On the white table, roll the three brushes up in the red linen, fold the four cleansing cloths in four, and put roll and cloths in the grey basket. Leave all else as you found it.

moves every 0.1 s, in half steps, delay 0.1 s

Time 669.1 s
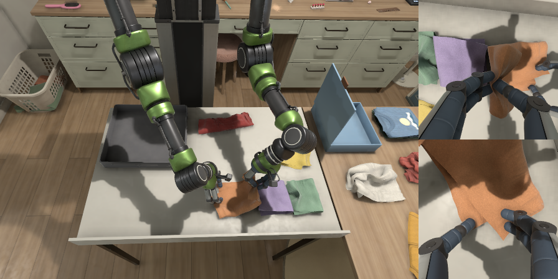C556 R519709328536593487480494402035t500475646i512524647m488529647e458612384 L552688327500599483400500497000t500516643i512501646m488502646e547627420

R500504523497512500500t500511500i500494500m500487500
R498504522497512500500t500506500i500494500m500487500
R499504520500510500500t500502499i500497499m500497499
R498506519500510500500t500507497i500491498m500494498
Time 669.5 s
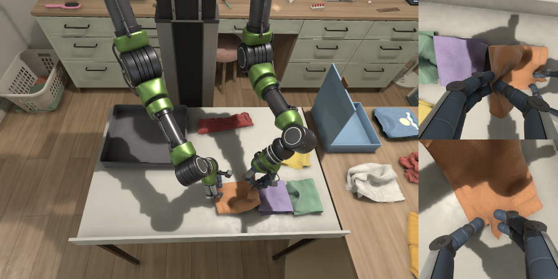C556 R519709331534592482474492404016t500484646i512515647m488520647e456616390 L552688327500599483400500497000t500516643i512501646m488502646e547627420

R499506517497510500500t500513495i500488496m500491497
R498504516497512500500t500515494i500487495m500488496
R498504516497512500500t500510496i500492497m500490497
R499504514497512500500t500505499m500495499
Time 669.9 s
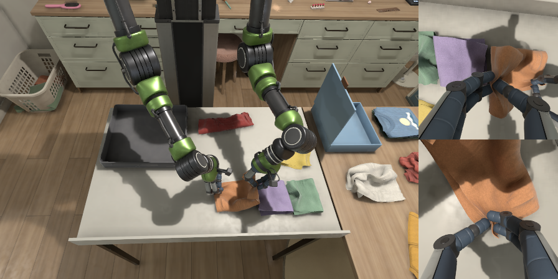C556 R519710333533592479468490406000t500495641i512507644m488511643e454619395 L552688327500599483400500497000t500516643i512501646m488502646e547627420

R501502511496510502500t500502500i500497500m500499501
R501502511496510502500t500500501i500498500m500502502
R500504510496510502500t500498501i500498500
R500504510497510500500t500498501i500499500m500502501
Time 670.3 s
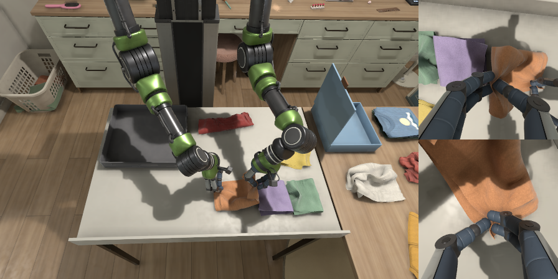C556 R519710334530592475462487408000t500494643i512507645m488512645e453621398 L552688327500599483400500497000t500516643i512501646m488502646e547627420

R498506509497508500500t500497501m500502501
R499506507497506500500t500497502i500501501
R498504506m500502501
Rt500498502
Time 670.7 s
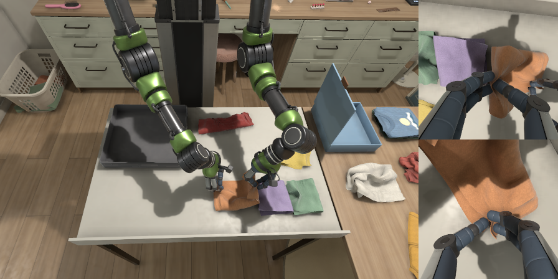C556 R519710334529591472459485410002t500491644i512508646m488514645e452622400 L552688327500599483400500497000t500516643i512501646m488502646e547627420

Rt500498501
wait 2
R498498503
R496496505
R496494505i500501500
R496492505m500501501
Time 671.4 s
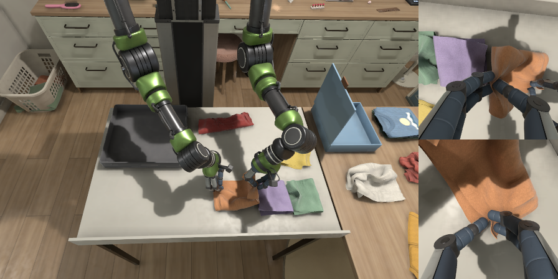C556 R519709335529592472459486410004t500490645i512508646m488515646e452622401 L552688327500599483400500497000t500516643i512501646m488502646e547627420

hold
hold
hold
hold
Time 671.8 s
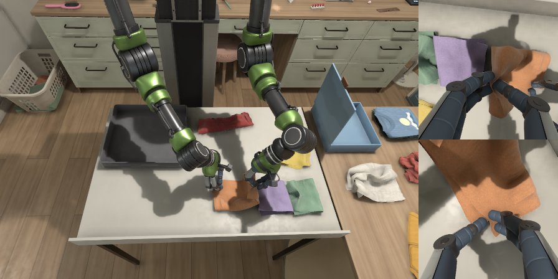C556 R519709335529592472459486410006t500490645i512509646m488516646e451622401 L552688327500599483400500497000t500516643i512501646m488502646e547627420

R499484502t500499500i500501500
R498466503t500495500i500505500m500501500
R494444508t500492500i500509500m500502500
R487432513t500492500i500509500m500503500
R475430521498496503500
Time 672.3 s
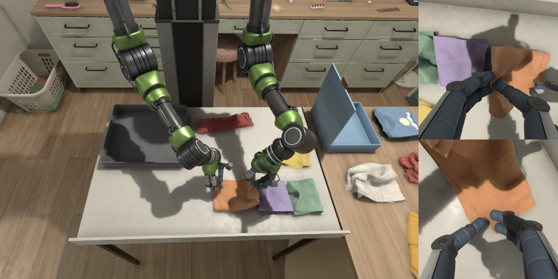C556 R519705335529592472459486410012t500486645i512513646m488517646e450623403 L552688327500599483400500497000t500516643i512501646m488502646e547627420

R460434527495494506500
R447448535491488511500
R437458537489486514500
R432468541486482517500
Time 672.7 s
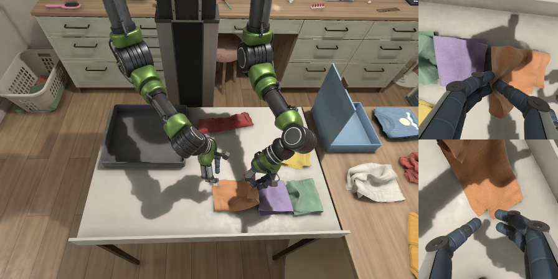C556 R514694339527592471462483409021t500480645i512519646m488519646e445626411 L552688327500599483400500497000t500516643i512501646m488502646e547627420

R431474542485482519500
R430478544487480520500
R430480546487482520500
R431480548487482520500
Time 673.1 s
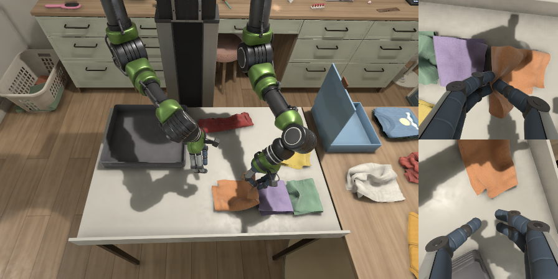C556 R501689346521592466475471407021t500480645i512519646m488519646e437628422 L552688327500599483400500497000t500516643i512501646m488502646e547627420

R433480549487484520500
R433482552489484520500
R433482552489484520500
R435484553489484520500
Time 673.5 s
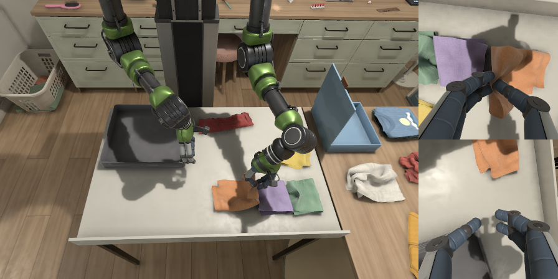C556 R490686354515591461488463408021t500480645i512519646m488519646e431628432 L552688327500599483400500497000t500516643i512501646m488502646e547627420

R436486554492486519500
R437488557492486519500
R438488558492488519500
R441490555492488519500
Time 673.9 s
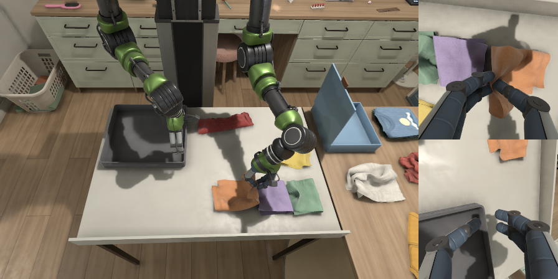C556 R481684361509590458498458409021t500480645i512519646m488519646e426628439 L552688327500599483400500497000t500516643i512501646m488502646e547627420

R447492550494490518500
R458494540496492515500
R469496532497494510500
R482498519
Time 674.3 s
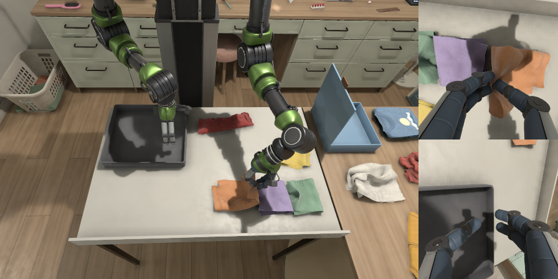C556 R471682370502589455509455411021t500480645i512519646m488519646e418625448 L552688327500599483400500497000t500516643i512501646m488502646e547627420

R491500511
hold
hold
hold
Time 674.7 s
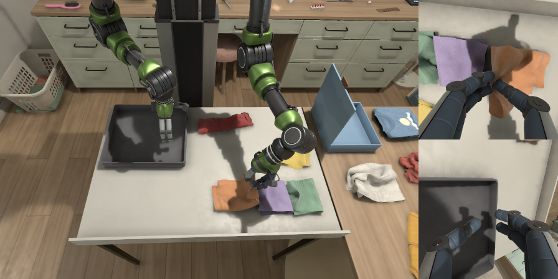C556 R470682372501589454511455412021t500480645i512519646m488519646e417625449 L552688327500599483400500497000t500516643i512501646m488502646e547627420

hold
hold
R502500501
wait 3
L492500501
L480500499503500500500
L464500500
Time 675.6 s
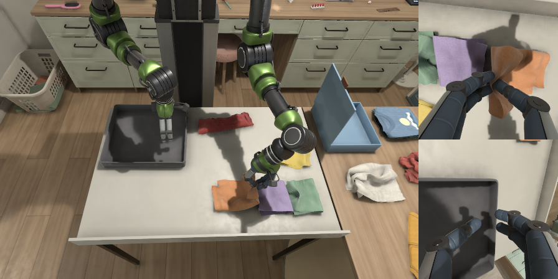C556 R470682372501589455511455412021t500480645i512519646m488519646e417625449 L552688327500599483400500497000t500516643i512501646m488502646e547627420

L454500500503500500500
L447502499504500501500
L446504498504500501500
L447508496504500501500
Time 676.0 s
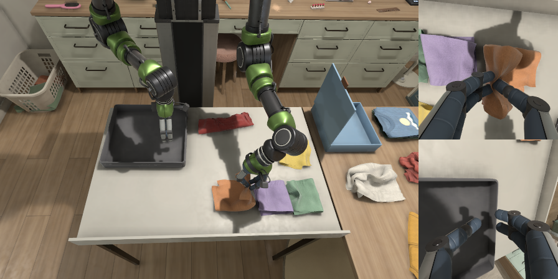C556 R470682372501589454511455412021t500480645i512519646m488519646e417625449 L545688326500599486400500497000t500516643i512501646m488502646e546627420

L448512497504500501500
L450518499506500499500
L453524498507500501500
L456528498507500501500
